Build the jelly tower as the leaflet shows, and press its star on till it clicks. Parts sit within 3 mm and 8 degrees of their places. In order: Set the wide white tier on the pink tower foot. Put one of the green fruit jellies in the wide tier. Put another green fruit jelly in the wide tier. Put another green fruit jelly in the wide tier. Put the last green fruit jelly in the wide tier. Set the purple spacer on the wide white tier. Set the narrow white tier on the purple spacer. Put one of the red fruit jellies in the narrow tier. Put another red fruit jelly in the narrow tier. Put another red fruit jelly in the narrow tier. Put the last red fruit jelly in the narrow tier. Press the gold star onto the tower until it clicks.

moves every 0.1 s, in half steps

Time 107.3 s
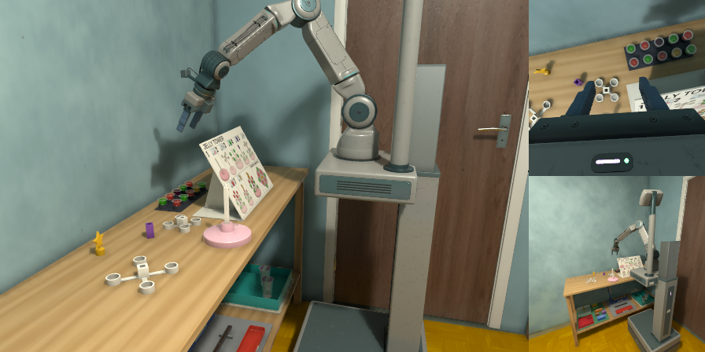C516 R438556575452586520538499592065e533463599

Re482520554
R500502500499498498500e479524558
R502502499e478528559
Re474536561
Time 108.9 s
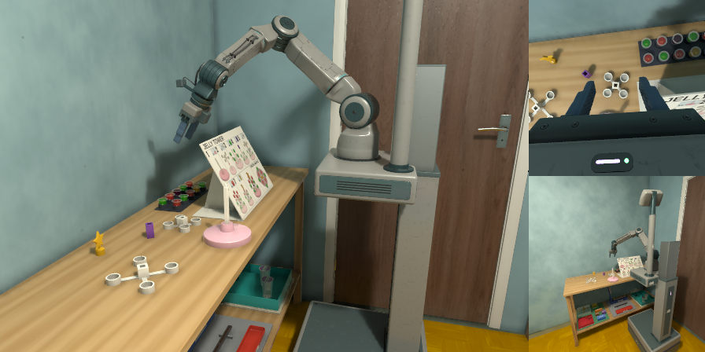C516 R436564562451586515528500596065e516481617

R486560402500478500500e445550457
R486560402500476500500
R488560404498476501500
R489560406500478500500
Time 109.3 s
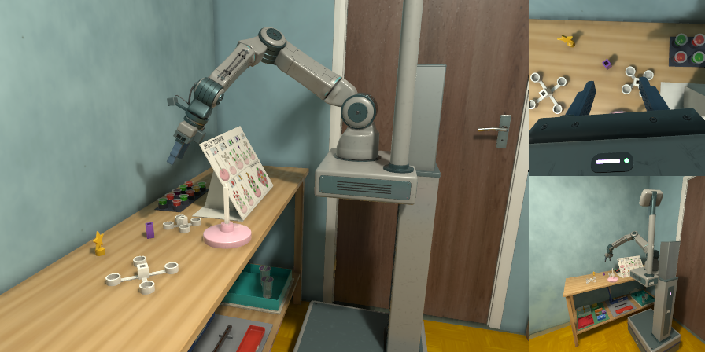C516 R433574545450586508515499599065e505491607

R488560404499478498500e457556446
R487558402500478500500e459562445
R489560406498478501500
R489560406498476501500
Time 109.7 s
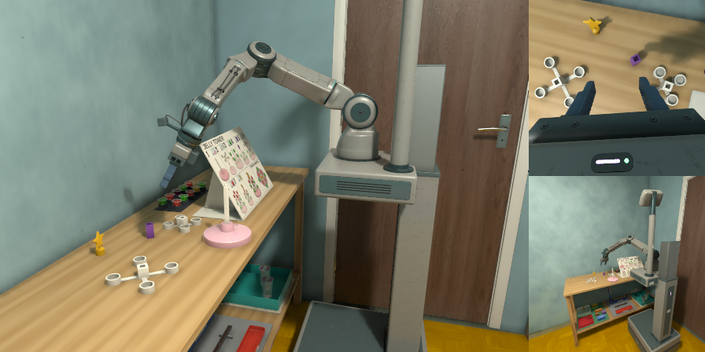C516 R430587526449586500499499600065e497503595

R488558404500476500500
R488558404500478500500e478566434
R489558403498478501500e480570434
R489558403498478501500e487572433
